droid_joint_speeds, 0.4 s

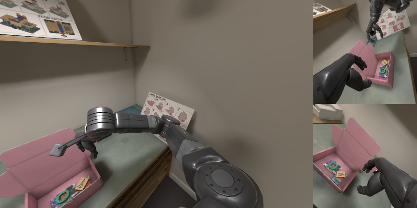R joints 70 39 -53 124 49 -98 57, 458 -123 218, 5 1 -100, 99 16 5, 51, tips 15 14 125, 24 79 125, 6 80 125, -10 40 66, -22 39 60. L joints 49 53 -29 122 83 -67 -4, 433 144 239, 18 -27 -95, -51 80 -32, 40, tips 15 -20 125, 21 -75 125, 5 -75 125, -9 -38 58, -21 -38 54. Torso joints 283. Base. Head -50 26. Camera 75 -68 601, 55 -69 -47, -77 -64 4

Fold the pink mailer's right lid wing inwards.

[0.00, 0.01, 0.01, 0.00, 0.01, 0.00, -0.01, 0.47, 0.000, 0.000, 0.000, 0.000, 0.000, 0.000, 0.000, 0.000, 0.000, 0.000, 0.000, 0.000, 0.000, 0.000, 0.000, 0.01, -0.01, -0.01, 0.01, -0.01, -0.01, 0.01, 0.58, 0.000, 0.000, 0.000, 0.000, 0.000, 0.000, 0.000, 0.000, 0.000, 0.000, 0.000, 0.000, 0.000, 0.000, 0.000, 0.000, 0.006, 0.052, -0.161, 0.00, 0.00]
